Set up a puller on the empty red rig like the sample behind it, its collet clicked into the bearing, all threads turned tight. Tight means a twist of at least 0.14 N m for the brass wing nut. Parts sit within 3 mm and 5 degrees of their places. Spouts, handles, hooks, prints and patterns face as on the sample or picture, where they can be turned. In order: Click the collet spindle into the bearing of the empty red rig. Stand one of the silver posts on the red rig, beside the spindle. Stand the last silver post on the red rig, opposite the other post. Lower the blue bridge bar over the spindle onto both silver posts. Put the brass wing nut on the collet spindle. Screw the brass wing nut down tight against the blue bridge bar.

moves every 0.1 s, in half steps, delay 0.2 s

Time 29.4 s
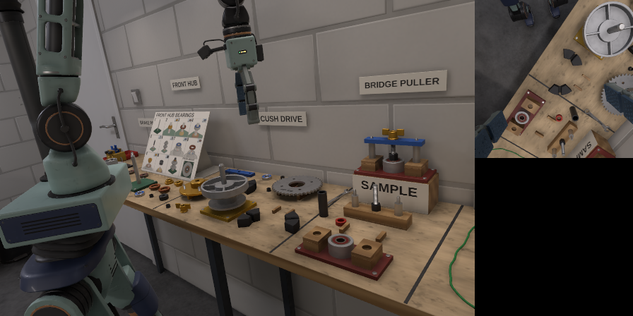C515 R504530445500600499488501599138e421429440

hold
B502498500
B509491500
B518483500
B525475500
B530471500
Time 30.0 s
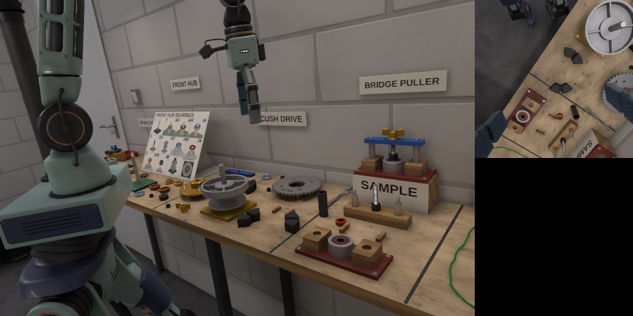C515 R506530444501600499488501599138e423429439

B531470500
B531471500
B526474500
B520480500
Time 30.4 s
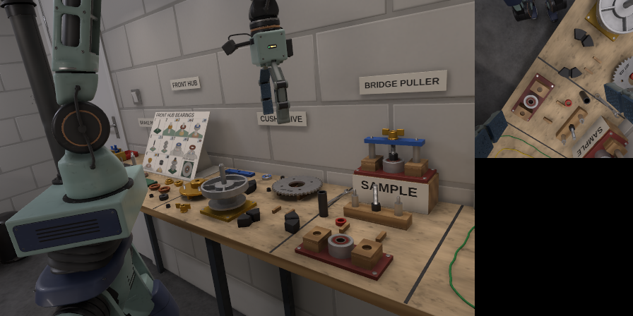C515 R521530433501600499488501599138e436429429

B511489500
hold
hold
hold
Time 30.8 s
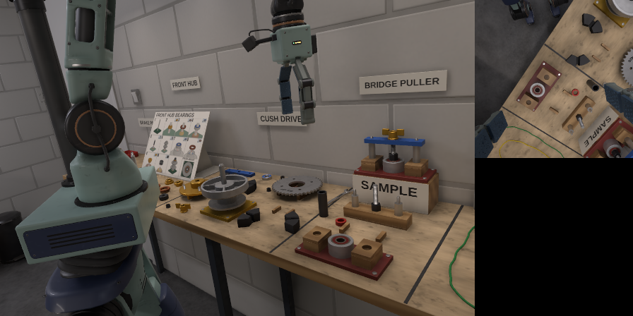C515 R530530426500600500488500599138e447429421

hold
hold
hold
R507508503500496500460
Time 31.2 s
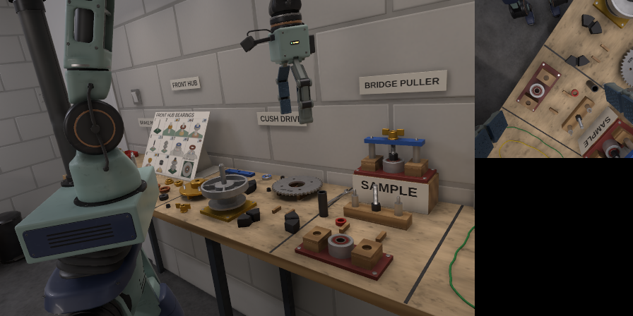C515 R529530427500600499488501599138e446429422

R519518505500492500460
R537534512500486500460
R552548519500480500460
R564560523500474500460
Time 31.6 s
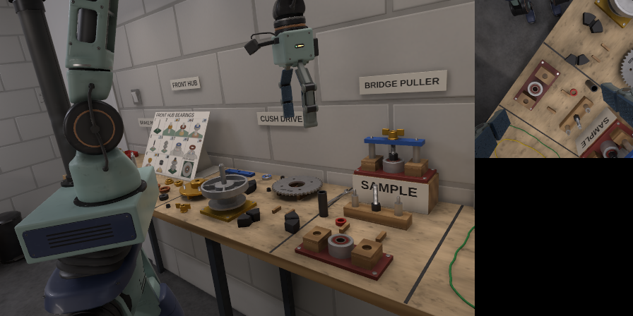C515 R532533427500600499484501599126e449430423

R571564524501472498460
R572566525501472498460
R574566524501470498460
R572568525501470498469
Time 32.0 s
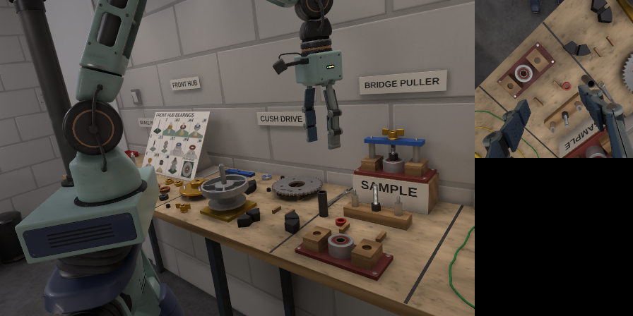C515 R546545432500600500465500594070e464437428

R572566525501470498500
R572564525501470498500
R572564525501470498500
R568562521500474497500
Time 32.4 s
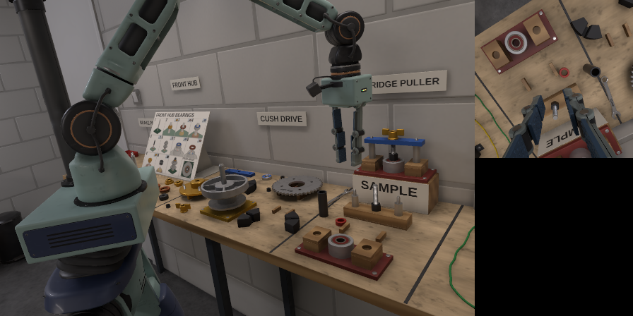C515 R561560438499600500445500584032e482449432

R559554519500476497500
R543538514503482497500
R526522509503490497500
R512508504
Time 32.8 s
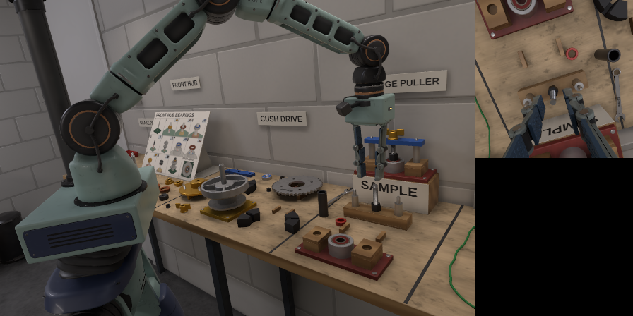C515 R575573442499600500430500571032e496464434

hold
R500500500
hold
R500502500
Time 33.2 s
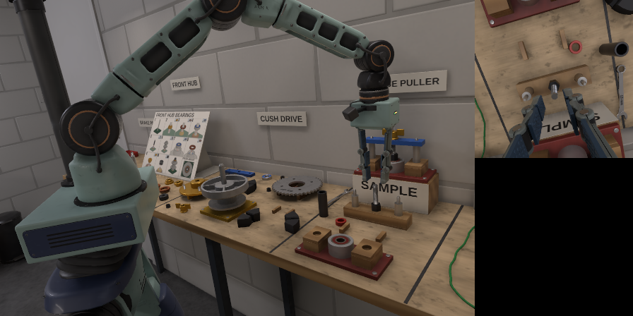C515 R577575443500600500428500569032e498467434

R500514500
R500532500
R500552500
R500560503
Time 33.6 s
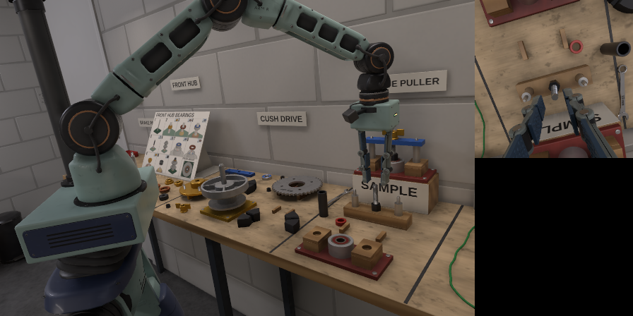C515 R577577443500600500428500569032e498468434

R499554502
R500538500
R501518498
hold
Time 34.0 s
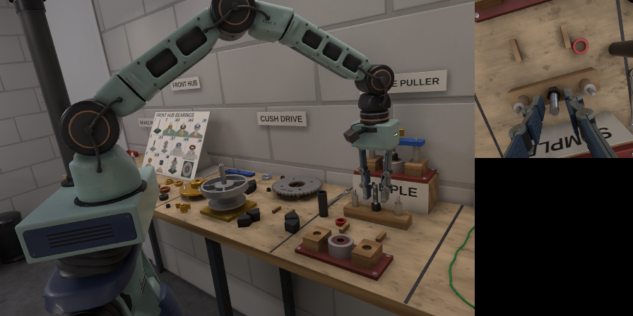C515 R577588443500600500428500569032e502473434

R500500500
R500500500499500502468
R500500500
hold
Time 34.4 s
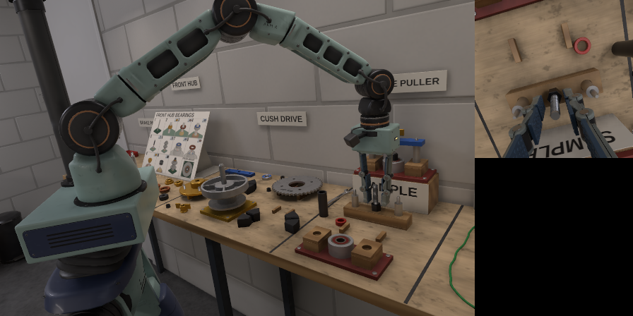C515 R578590443500600500428500569032e502474434

hold
hold
hold
R500500500
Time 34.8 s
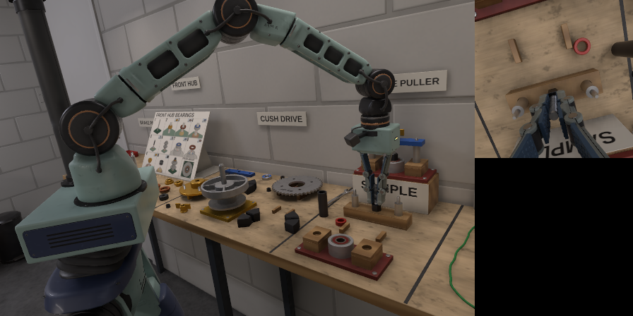C515 R577590443499600500428500569011e503475434

hold
hold
R500488500
R500472500
R497454497
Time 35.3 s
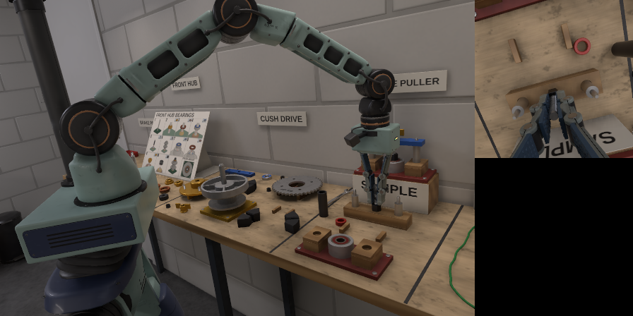C515 R577590443499600500428500569010e503475435

R492442491
R475454474
R457472455
R442486438e464444478
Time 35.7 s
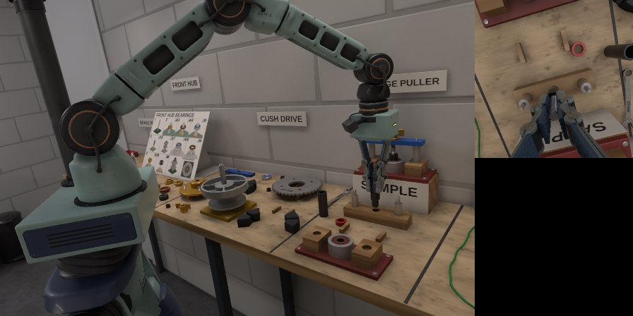C515 R576580442500600500428500569010e500470434

R435488431500498500500e461446476
R430488428
R431488426
R433488427
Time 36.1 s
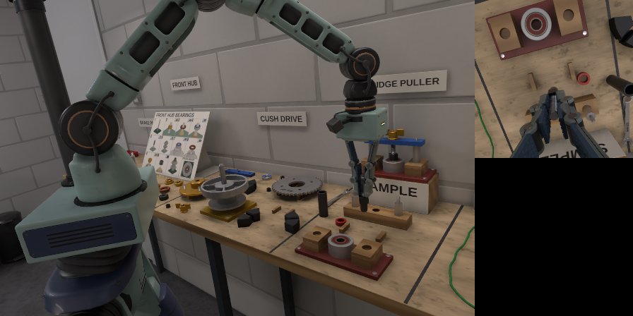C515 R563577428501600500428500569010e492458429

R433490430
R446498443
R460508457
R479518478
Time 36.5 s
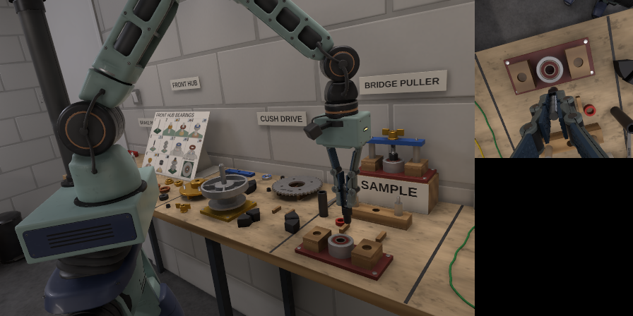C515 R549575413500600500428500569010e483448421

R493524492
R498518499
hold
hold
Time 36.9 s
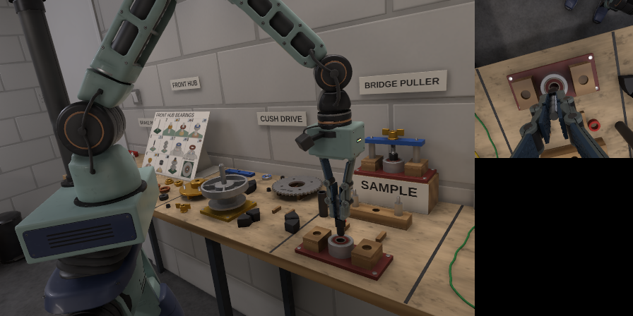C515 R545579409500600500427500569010e482447418

hold
hold
R497504500
R496512499
R496520499
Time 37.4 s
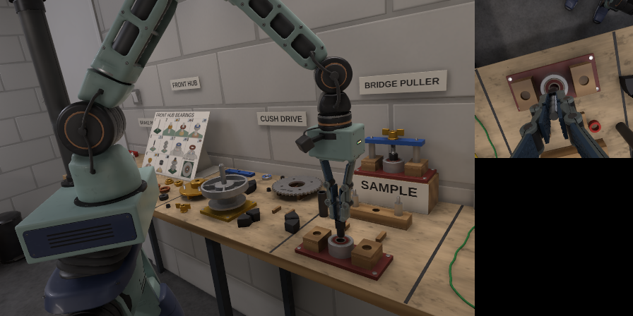C515 R545579409500600500428500569010e483447418

R498526499
R500530500
R500532500
R500526500
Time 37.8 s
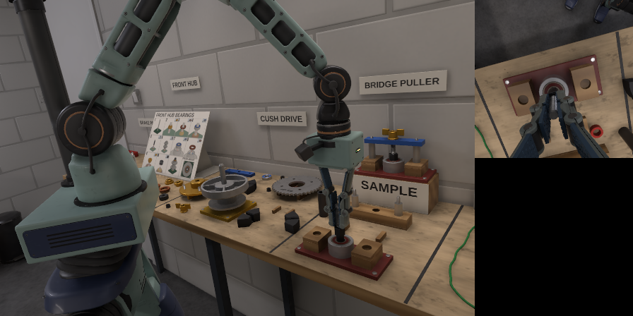C515 R544584408500600500428500569010e484449418

R498522499
R497528497
R497534497
R497530497
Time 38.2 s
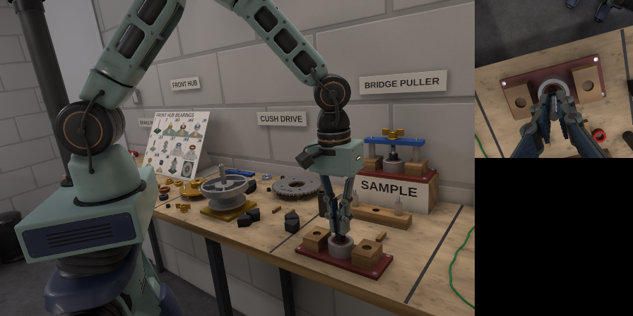C515 R544587409501600500427500569011e487451418

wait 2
R497522497
R497514497
R497504497
R497496497
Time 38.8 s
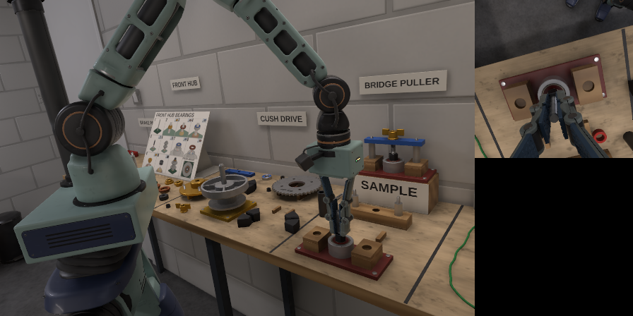C515 R544588409501600500427501569010e487451418

hold
R498494496
hold
hold
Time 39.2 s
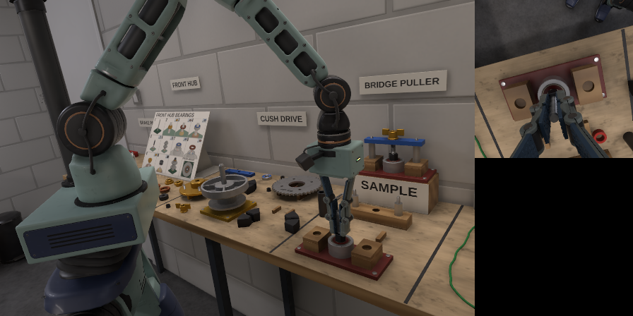C515 R544588409500600500427500569010e487451418

R497496497500500500521
hold
hold
hold
hold
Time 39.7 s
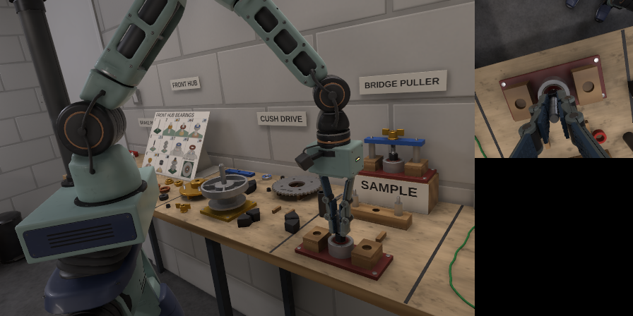C515 R544587409501600500427500569017e486451418

R500500500
hold
hold
R510492510500500500505
R522482520
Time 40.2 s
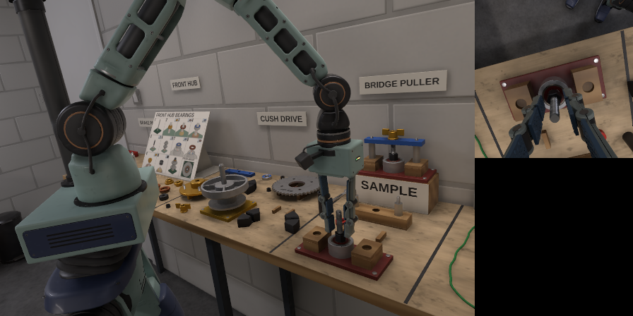C515 R544587408500600500427500569031e486451418

R542472537
R559464551
R574466558
R586474559
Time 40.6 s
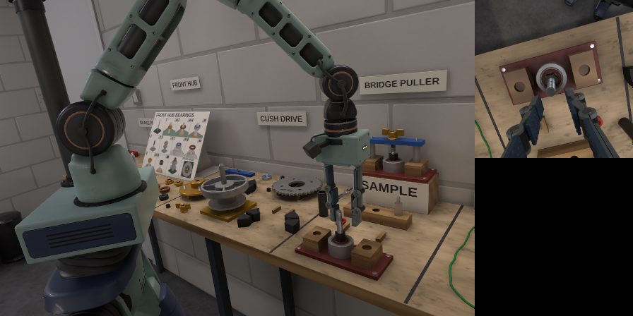C515 R550582414500600500427500569036e487451420

R594488556
R597500548e553568527
R595508541
R591512538501500498500
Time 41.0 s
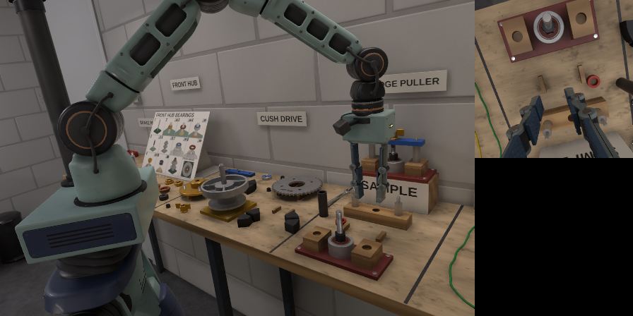C515 R569578426500600500427500569036e494459426

R567510526
R541506516
R521502506
hold
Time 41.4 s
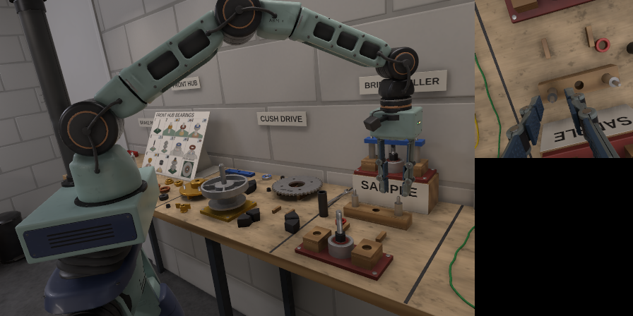C515 R586580433499600500427500569036e504476429

hold
hold
R500512500
R500526500
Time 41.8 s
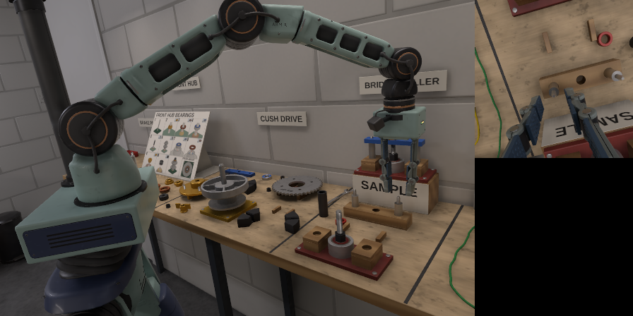C515 R587580434500600500427500569036e506478429

R500544497
R500554497
R500550500
R502532501
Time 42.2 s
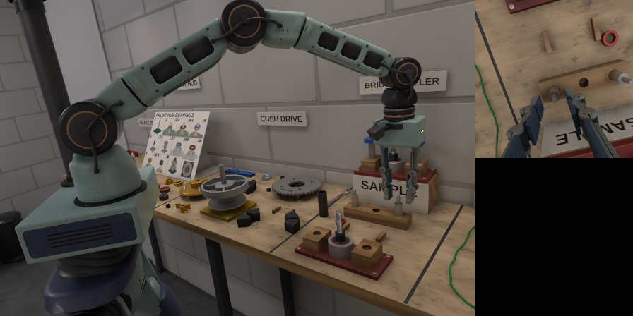C515 R587587433500600500427500569036e507480429

R500516500
hold
hold
hold
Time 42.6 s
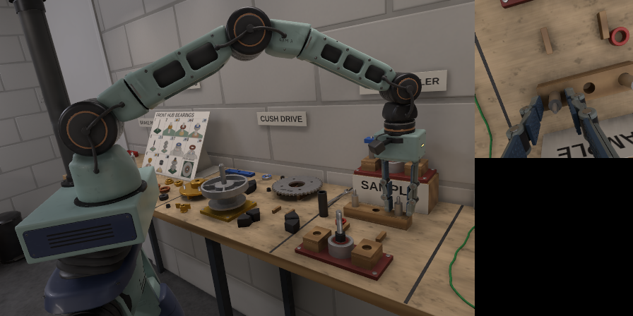C515 R587593433500600500427500569036e508485429

R500500500500500500463
hold
hold
hold
R500500500
